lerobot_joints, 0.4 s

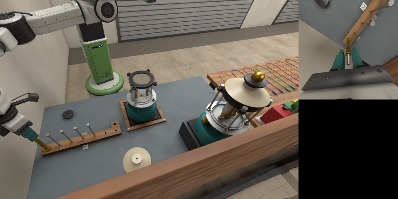R joints 92 86 -93 68 -93 86 -146, 670 -477 150, 0 0 -100, 84 54 0, 25. Torso joints 447. Base. Camera 1107 -257 637, -54 39 -75, 55 83 4
{"j1.pos": 91.6, "j2.pos": 86.1, "j3.pos": -92.9, "j4.pos": 68.0, "j5.pos": -92.7, "j6.pos": 85.7, "j7.pos": -146.3, "grip.pos": 27, "t1.pos": 446.6, "forward.pos": 0.0, "left.pos": 0.0, "turn_left.pos": 0.0}

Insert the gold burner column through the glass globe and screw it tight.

{"j1.pos": 91.5, "j2.pos": 85.6, "j3.pos": -93.2, "j4.pos": 67.8, "j5.pos": -93.0, "j6.pos": 85.2, "j7.pos": -146.4, "grip.pos": 0, "t1.pos": 446.6, "forward.pos": 0.0, "left.pos": -0.1, "turn_left.pos": 0.0}
